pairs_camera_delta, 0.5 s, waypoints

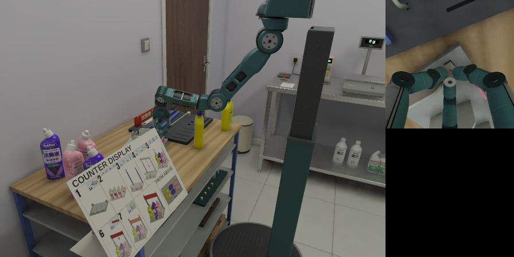R -170 21 1536, -4 92 39, 25 39 -89, 9, tips 0 -13 151, 11 7 151, -11 7 152. Base. Camera 718, 2 -91 -41

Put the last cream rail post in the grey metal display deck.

position x=+0 y=+5 z=+4 rotation rx=-0.5 ry=+3.1 rz=+1.6 grip=-2 thumb thumb_x=+0 thumb_y=+19 thumb_z=-11 index index_x=-24 index_y=-14 index_z=-17 middle middle_x=+26 middle_y=-14 middle_z=-19 | base forward=+0 left=+0 turn_left=+0.0
